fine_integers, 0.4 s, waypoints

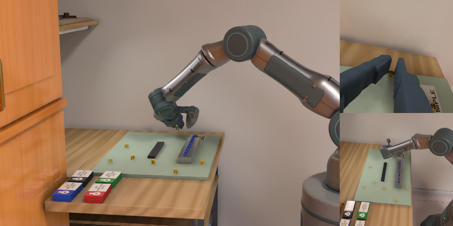R 722 -302 52, 14 -85 -50, -99 -16 0, 12. Base. Camera -192 1583 536, 44 -87 -21, -89 -45 -1
72167,-30213,5227,17375,-14730,9995,1163,0,0,0

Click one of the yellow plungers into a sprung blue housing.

71085,-29145,6333,15485,-20032,9342,927,3,11,0
